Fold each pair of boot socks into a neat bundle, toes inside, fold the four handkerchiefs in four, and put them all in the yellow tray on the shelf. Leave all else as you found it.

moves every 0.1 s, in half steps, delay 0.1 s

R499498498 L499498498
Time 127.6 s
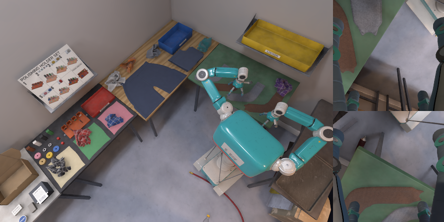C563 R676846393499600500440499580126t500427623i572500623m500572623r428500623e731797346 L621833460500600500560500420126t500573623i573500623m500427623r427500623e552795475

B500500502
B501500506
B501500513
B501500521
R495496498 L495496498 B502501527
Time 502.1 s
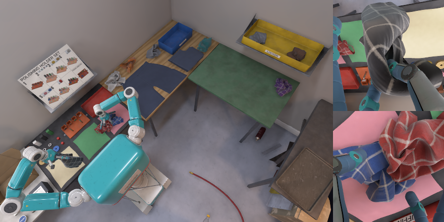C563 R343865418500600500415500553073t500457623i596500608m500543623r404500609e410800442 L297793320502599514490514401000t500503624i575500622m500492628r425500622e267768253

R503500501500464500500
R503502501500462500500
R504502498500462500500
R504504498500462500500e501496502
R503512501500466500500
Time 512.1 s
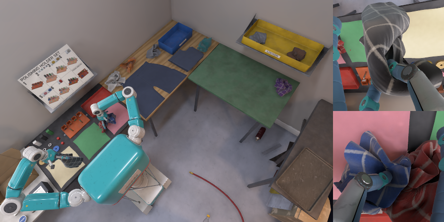C563 R340859416500600500400500499002t500497622i576500622m500512623r416500618e407797441 L297793320502599514490514401000t500503624i575500622m500492628r425500622e267767253

R489444492
R489440492
R491438491
R493436490501500502500
R494436492501502502500
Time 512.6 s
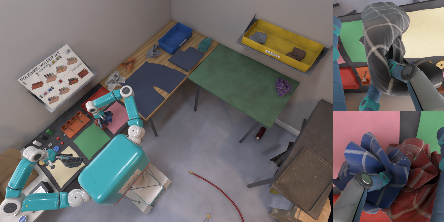C563 R337844414500600500400500498002t500497622i576500622m500512623r416500618e405791440 L297793320502599514490514401000t500503624i575500622m500492628r425500622e267767253

R496438491501506502500e497464490
R496436488502508504500e497466490
R496436488500508504500e500470491
R498436487500508504500
R501436488500508504500
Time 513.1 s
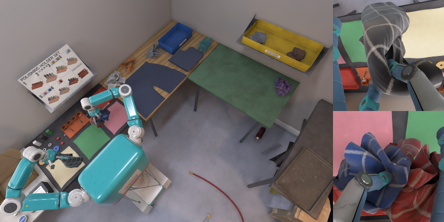C563 R335828412497600500400497503002t500497622i576500622m500512623r416500618e404783437 L297793320502599514490514401000t500503624i575500622m500492628r425500622e267768253

R501436488500508504500
R504438491500508504500
R506438490501508506500
R511438490503512505500
R514440488503516505500
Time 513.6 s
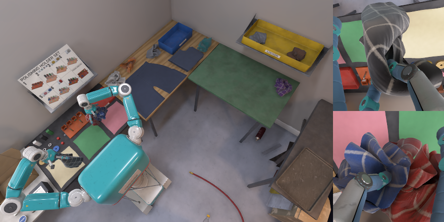C563 R336811409493600501401493511002t500497622i576500622m500512623r416500618e405776435 L297793320502599514490514401000t500503624i575500622m500492628r425500622e267768253

R517442485501516506500
R519444484501514506500
R519452484501512506500
R517462485500512504500
R512474489501508502500
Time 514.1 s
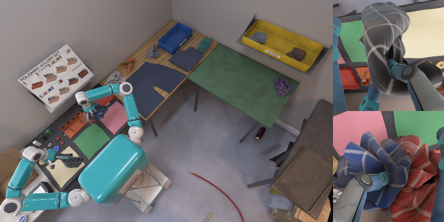C563 R339798406488599503403488522002t500497622i576500622m500512623r416500618e408769432 L297793320502599514490514401000t500503624i575500622m500492628r425500622e267768253

R506484495501504502500
R503492496
hold
R502496499
hold
